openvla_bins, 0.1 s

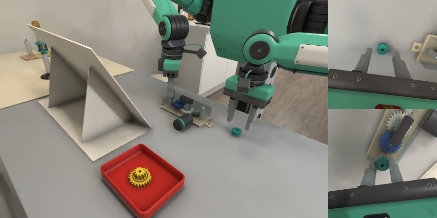R 25 -63 681, -2 86 51, -11 50 -86, 27. L 216 35 552, -3 86 51, -73 -37 58, 45. Base. Camera 354, 3 -86 -51

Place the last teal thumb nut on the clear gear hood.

129 128 128 128 128 128 92 128 132 130 128 128 128 97 128 128 128
